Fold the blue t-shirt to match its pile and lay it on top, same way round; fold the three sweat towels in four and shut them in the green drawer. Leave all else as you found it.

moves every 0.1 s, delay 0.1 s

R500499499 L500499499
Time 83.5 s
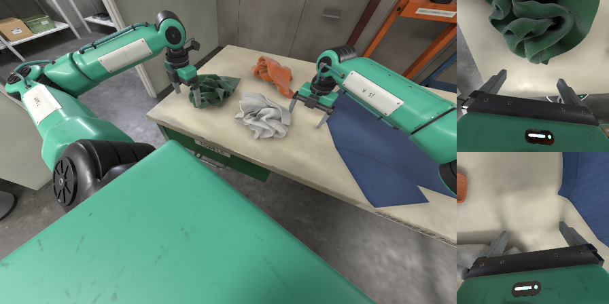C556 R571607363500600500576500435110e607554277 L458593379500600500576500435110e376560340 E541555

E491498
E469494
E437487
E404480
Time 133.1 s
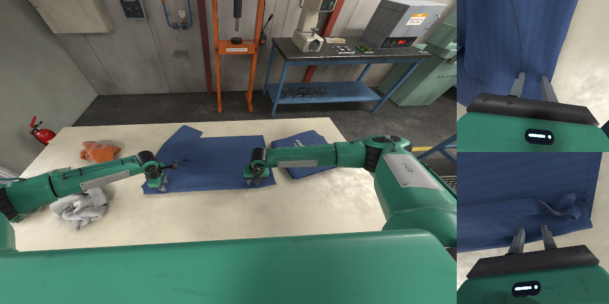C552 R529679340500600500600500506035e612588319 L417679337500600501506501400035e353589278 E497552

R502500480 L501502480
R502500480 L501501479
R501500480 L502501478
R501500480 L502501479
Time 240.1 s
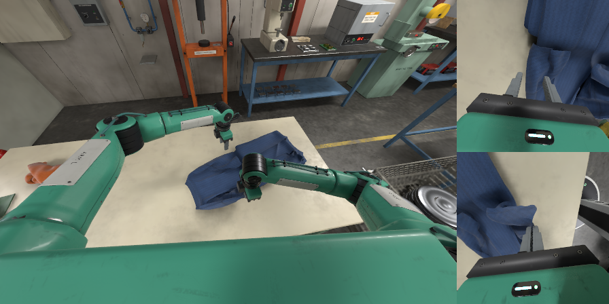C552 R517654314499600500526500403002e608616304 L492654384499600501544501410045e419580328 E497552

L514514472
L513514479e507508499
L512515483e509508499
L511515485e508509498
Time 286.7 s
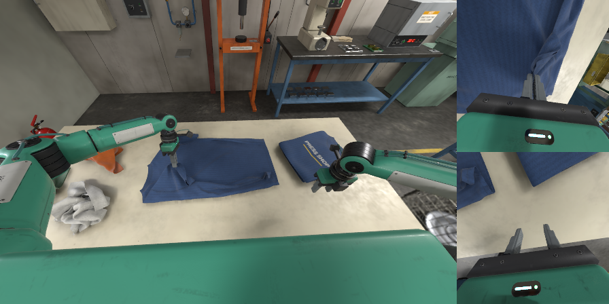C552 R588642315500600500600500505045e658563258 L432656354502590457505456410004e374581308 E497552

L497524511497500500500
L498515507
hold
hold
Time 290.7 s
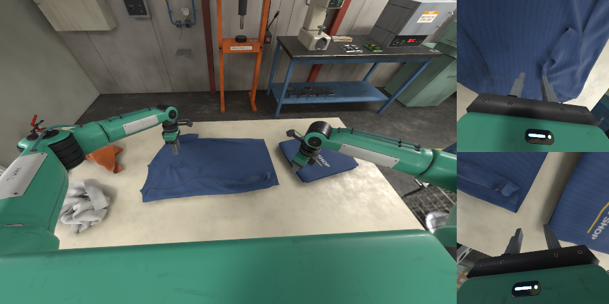C552 R572647344500600500566500576045e646576287 L429656377501597476505476403035e381579313 E497552

R486505524500482500500 L502495507506500500500
R486505523501482500500 L501495507506500500500
R486505523501482500500 L501495507506500500500
R486505524501482500500 L501495508506500500500
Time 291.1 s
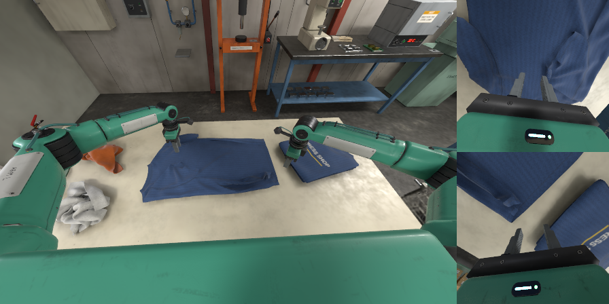C552 R566649355500600500542500591045e639580296 L430655381501599485505485401035e380578313 E497552

R486505524501482500500 L502495507506500500500
R486505523500482500500e480502522 L502495507506500500500
R486505523500481500500 L501495507506500500500
R486504524501481500500 L501495507506500500500
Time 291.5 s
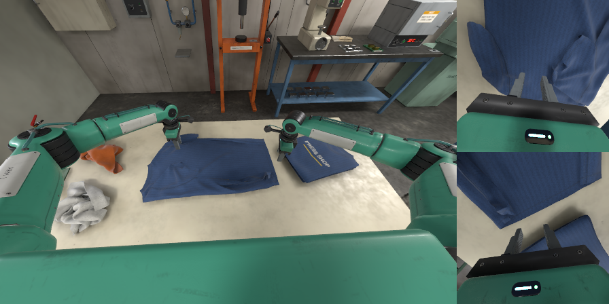C552 R559652366500600499515501599045e631582305 L431653384500600494505494400035e379577313 E497552

R486505521501483500500 L502495507505500500500
R492502512501490500500 L502497504503500500500
R498500503
L500499498
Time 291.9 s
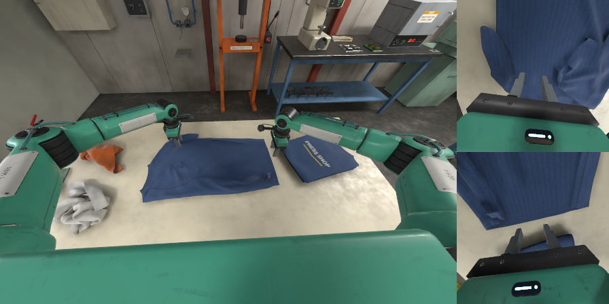C552 R555654373500600500495500600045e624583311 L432652387500600500505500400035e379576312 E497552

R500499499500500500500
hold
hold
B501500500
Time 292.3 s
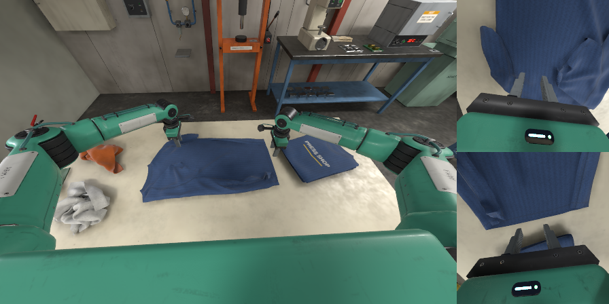C552 R555654373500600500494500600045e624583312 L432652387500600500505500400035e379576312 E497552

B507499500
B519496500
B531494500
B537493500
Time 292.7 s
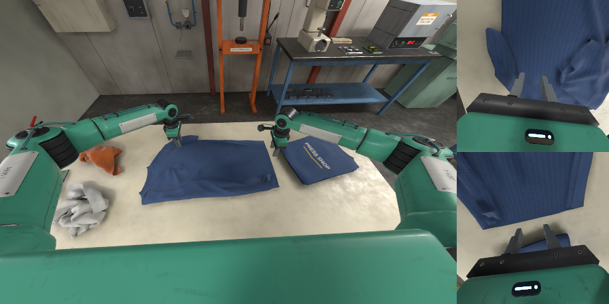C552 R555654375500600501494499600045e624583312 L432651388500600500505500400035e379576313 E497552

B537493500
B531493500
B520496500
R500495494 B508498500
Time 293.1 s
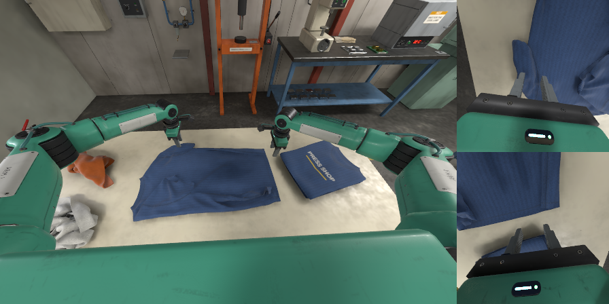C553 R555655372500600500495500600045e624583309 L432652386500600499505499400035e379576309 E497552

hold
hold
hold
hold
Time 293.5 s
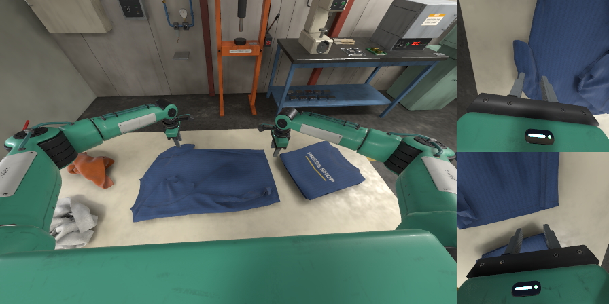C552 R555654373500600500495500600045e624583312 L432651387500600500505500400035e378576313 E497552

hold
hold
hold
hold
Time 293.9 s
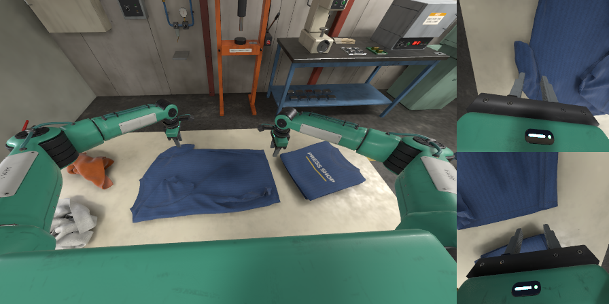C552 R555654373500600500495500600045e624583311 L432652387500600500505500400035e379576312 E497552

hold
R495505504 L500506504500500500515
R489511509 L501513509
R487514511 L502515511
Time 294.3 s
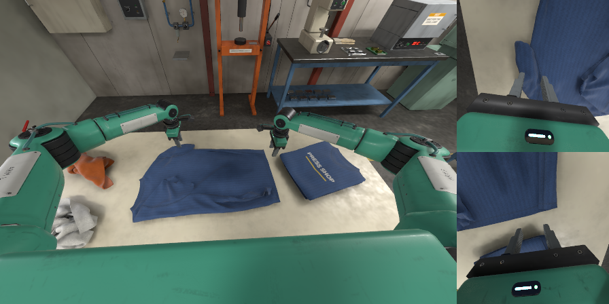C552 R553656375500600500495500600045e623584313 L432654389500600500505500400047e380577313 E497552

R488514510 L501514511
R488513509 L501514510
R487513510 L502514509
R487513511 L501514510
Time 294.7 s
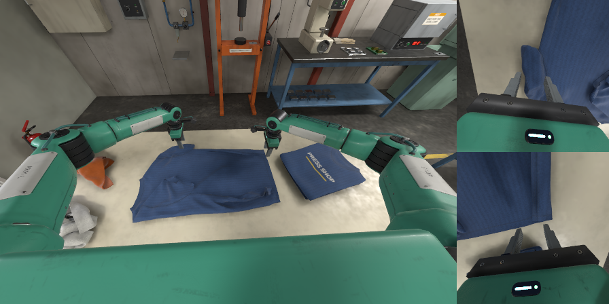C552 R548662379500600500495500600045e616587316 L433661394500600499505499400050e386581316 E497552

R488512509 L501513510
R493506505 L501508506
R498501501
hold
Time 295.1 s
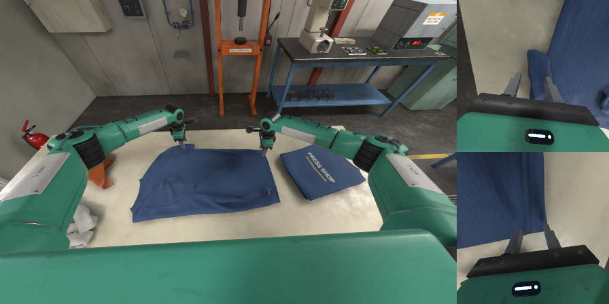C552 R544667383500600500494500600045e610590319 L433666397500600499505499400050e391584317 E497552

hold
hold
hold
hold
R501499499
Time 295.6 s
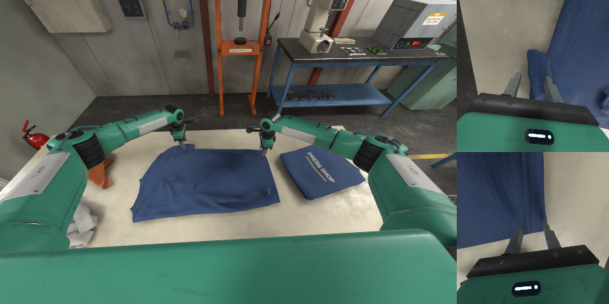C552 R544667383500600500495500600045e610590319 L433665397500600500505500400050e391584318 E497552

hold
hold
hold
L500503498
L499508498
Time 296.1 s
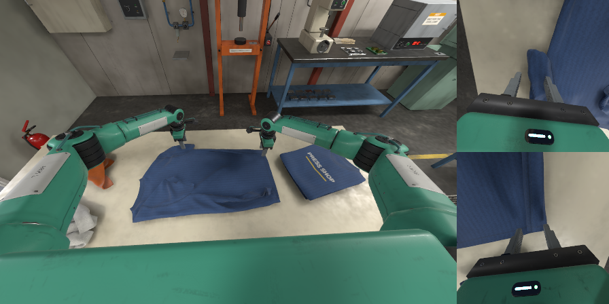C552 R544667383500600500495500600045e610590319 L433665397500600500505500400050e391584318 E497552

L499510498
L499509498
L499509498
L499508498
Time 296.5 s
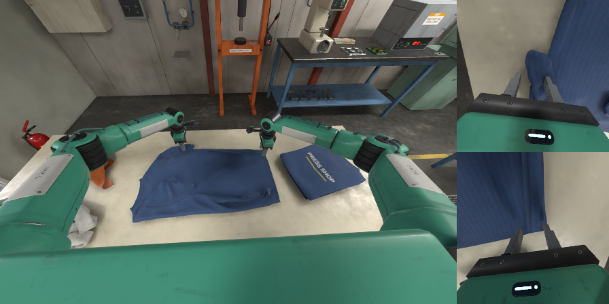C552 R544667383500600500495500600045e610590319 L433670397500600500505500400050e392586317 E497552

L500504498
L500503498
hold
hold
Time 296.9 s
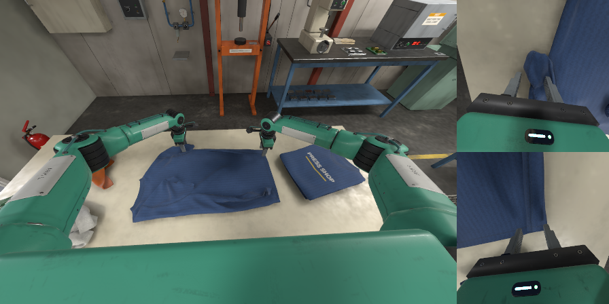C552 R544667383500600500495500600045e610590320 L432671397500600500505500400050e393587318 E497552

L500502498501500500497
L500501498
L499501498501500500497
hold
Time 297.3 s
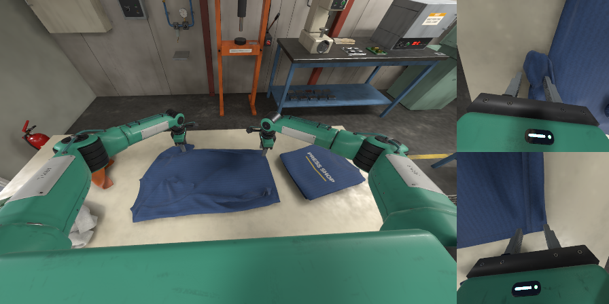C552 R544667383500600500495500600045e610590319 L433671397500600500505500400044e392587317 E497552

L500501498500500500497
hold
L500501498501500500497
L500501497
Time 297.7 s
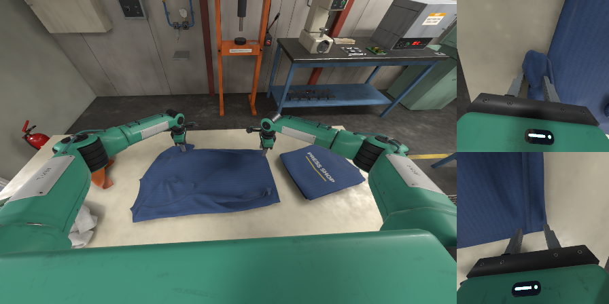C552 R544667383500600500494500600045e610590319 L433671397500600500505500400038e392587317 E497552

L499501497500500500497
hold
L500501498500500500497
hold
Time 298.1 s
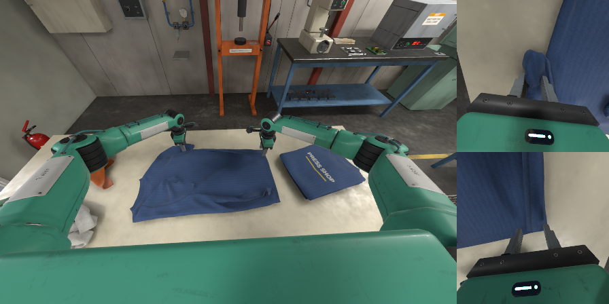C552 R544667383500600500494500600045e610590319 L433671396500600500505500400032e391587317 E497552

L500501498501500500497
L500501497
L499501497500500500497
hold
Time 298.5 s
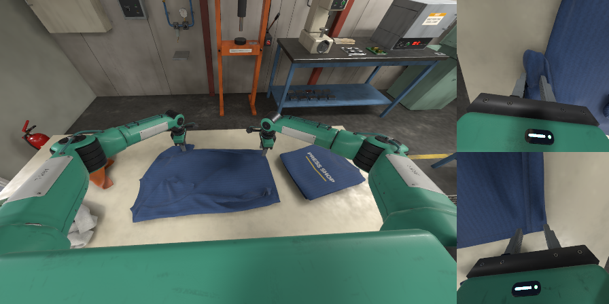C552 R544667383500600500495500600045e610590319 L433671395500600500505500400026e391587317 E497552

L500501498500500500497
Le503498502
L499501498501500500497
hold
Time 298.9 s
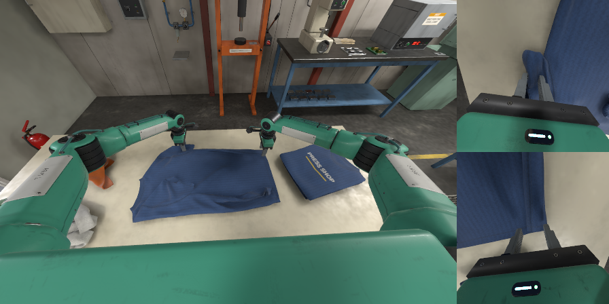C552 R544667383500600500495500600045e610590319 L433671395500600500505500400021e391586317 E497552

L499501497500500500497
hold
L500501497500500500497
hold
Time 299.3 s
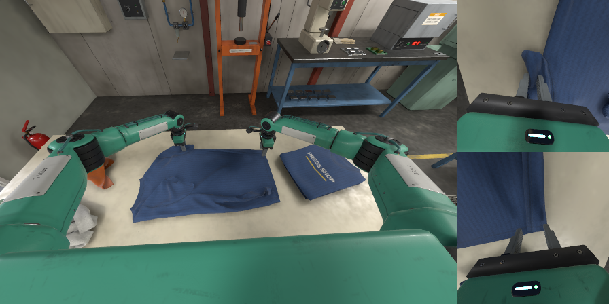C552 R544667383500600500494500600045e610590319 L433671395500600500505500400015e390586317 E497552

L500501497500500500497
hold
L499502497500500500497
hold
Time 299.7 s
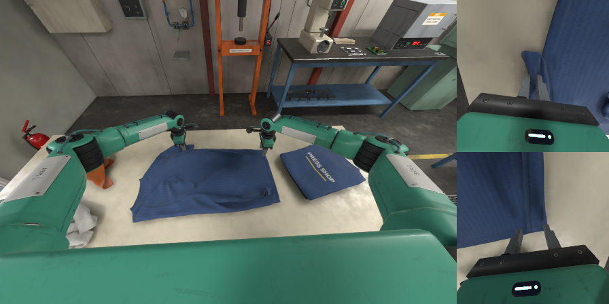C552 R544667383500600500494500600045e610590319 L433671394500600500505500400011e390586316 E497552

L500501498500500500497
hold
hold
hold
L499501499500500500497
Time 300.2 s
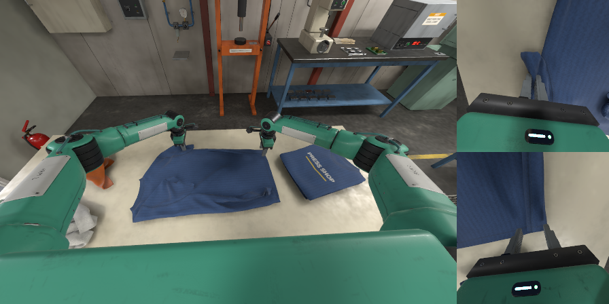C552 R544667383500600500495500600045e610590319 L433671394500600500505500400008e390586316 E497552

hold
L500502498
L500502498
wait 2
L500491496
L500481494
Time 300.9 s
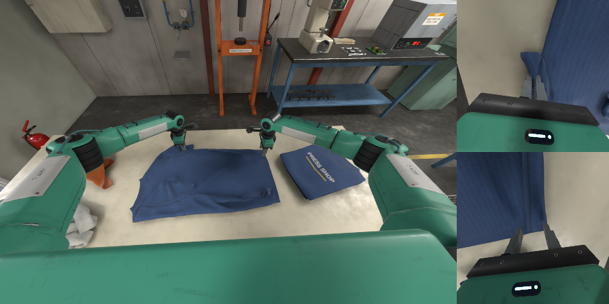C552 R544667383500600500495500600045e610590319 L433671394500600500505500400006e389586316 E497552

L500476493
L501475492
L502477488502500500500
L502481485504500500500
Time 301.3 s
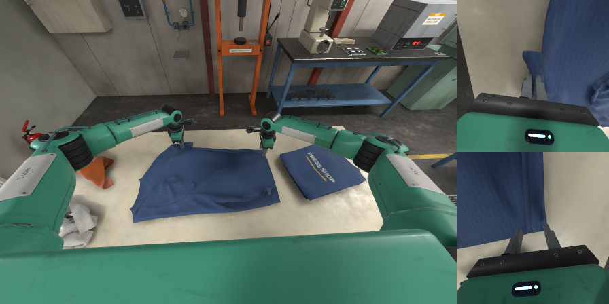C552 R544667383500600500494500600045e610590319 L433661391500600501505501400006e385582315 E497552

L502482483504500500500
L502482483504500500500e486490493
L502483482504500500500e486489493
L502484482504500500500
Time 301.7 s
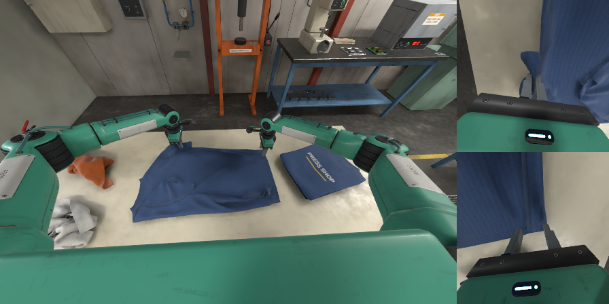C552 R544667383500600500495500600045e610590319 L434654384500600508505508400006e376578310 E497552

L502487480505500500500
L503491478506500500500
L503494477506500500500
L503494477506500500500
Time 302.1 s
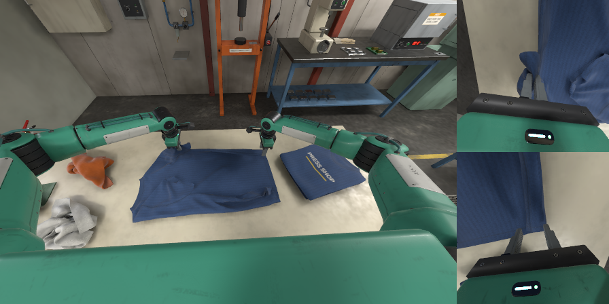C552 R544667383500600500494500600045e610590319 L435649375500599516505516401006e369574305 E497552

L503494477506500501500
L502494479506500501500
L501496487
L501498495
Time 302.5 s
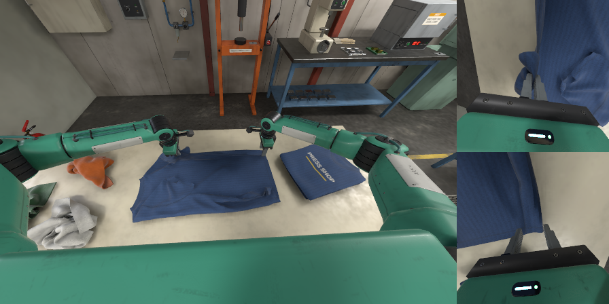C552 R544667383500600500495500600045e610590319 L436646366499597525505525403006e363574299 E497552

hold
hold
R500499499
hold
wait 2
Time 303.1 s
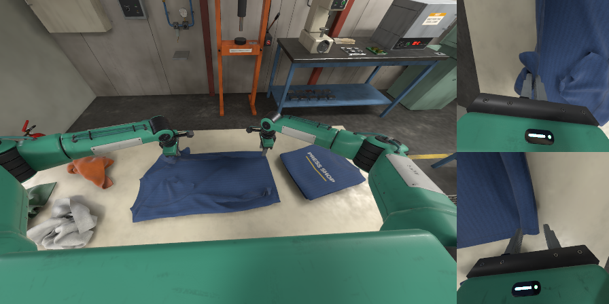C552 R544667383500600500495500600045e610590319 L436646366499597524505524403006e363574299 E497552

hold
L501501491503500500500
L501502482505500500500
L501502478505500500500
L502503479504500500500
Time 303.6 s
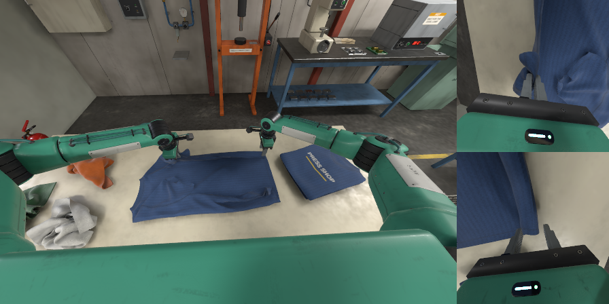C552 R544667383500600500494500600045e610590319 L437647362499596528505528404006e361574297 E497552

L502504479504500500500e495501493
L502505480504500500500
L502507482504500500500
L502511482504500500500
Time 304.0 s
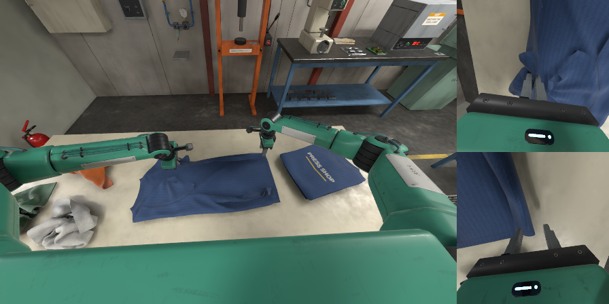C552 R544667383500600500495500600045e610590319 L437649353499594534505534406006e358576293 E497552

L502512483505500500500
L502511483505500501500
L502511483504500501500
L503510484504500500500
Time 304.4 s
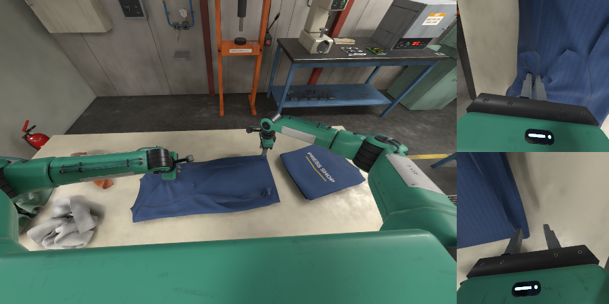C552 R544667383500600500494500600045e610590320 L438655346498591540505540409006e357580289 E497552

L502506490
hold
hold
hold
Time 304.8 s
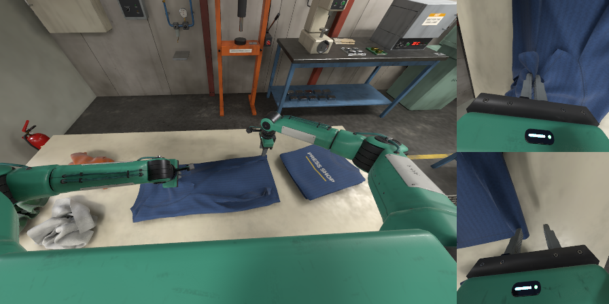C552 R544667383500600500495500600045e610590320 L439658342498590543505543410006e356583287 E497552

hold
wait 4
L500500499
R501496500 L500503496502500500500
R501493501 L501506493503500500500
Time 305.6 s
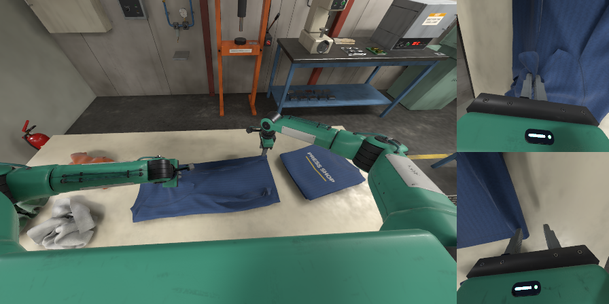C552 R544667383500600500494500600045e610590320 L439658342498590543505543410006e356583287 E497552

R501492501 L501506492503500500500
R501492501 L501507492503500500500
R501492501 L501507492
R501492501 L501507492502500501500
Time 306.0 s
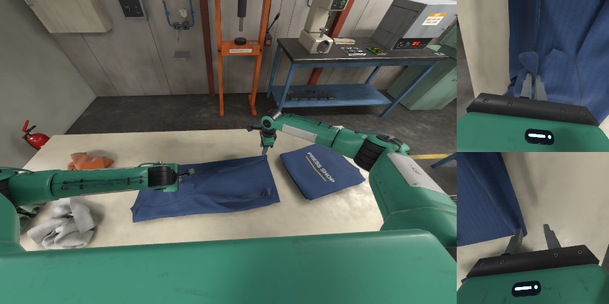C552 R545664384500600500495500600045e610589320 L439661339498588547505547412006e356585286 E497552

R501492500 L501507492503500501500
R501493500 L501507492503500500500
R501493501 L501507492503500500500
R501493501 L501506493503500500500
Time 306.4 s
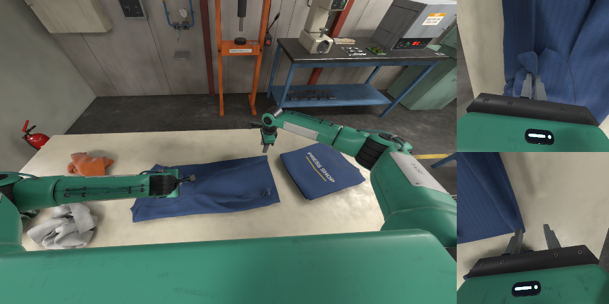C552 R545661385500600500495500600045e610588320 L440665336497587550504550414006e356588284 E497552

R501495500 L501504495
hold
hold
hold
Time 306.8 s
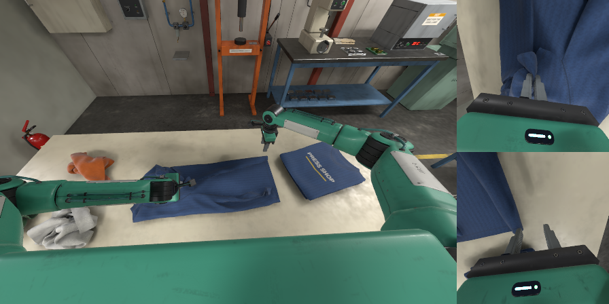C552 R545659385500600500495500600045e611587320 L440667334497585552504552415006e356590283 E497552

L500498499500500500534
hold
R501499499 L500498498
L500498498e501497503
R501498499 L500498498
